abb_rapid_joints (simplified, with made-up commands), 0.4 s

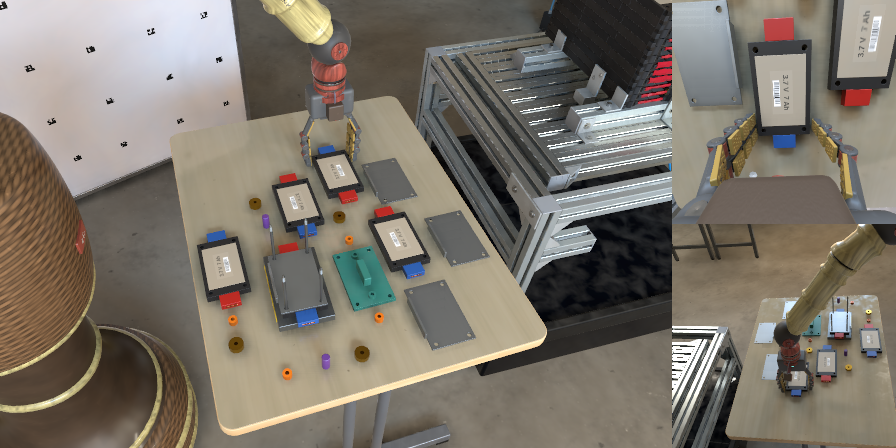R joints -18 51 31 59 0 38 102, 694 221 719, 1 0 -100, -99 -11 -1, 89. Torso joints 238. Camera 512 -713 1538, 14 66 -74, 98 -20 1
MoveAbsJ [-18.5,51.3,30.7,59.5,-0.2,37.9,102.3], v10, fine, tool0;
g_MoveTo 88.8;
Set_torso [237.5];

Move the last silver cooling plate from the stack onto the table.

MoveAbsJ [-18.4,50.5,30.7,59.9,-0.3,38.2,102.3], v10, fine, tool0;
g_MoveTo 91.5;
